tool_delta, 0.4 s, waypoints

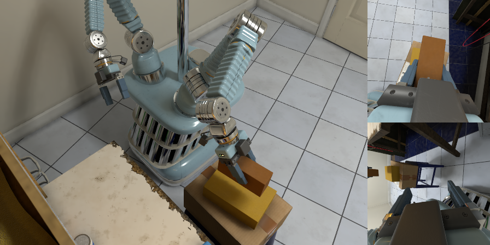R -251 864 830, 35 68 -65, -73 63 26, 94. L 188 799 471, 49 78 -38, -62 0 -79, 54. Camera 1562, 0 77 64, 100 0 0

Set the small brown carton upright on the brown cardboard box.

R500500500 L462496549501500499498
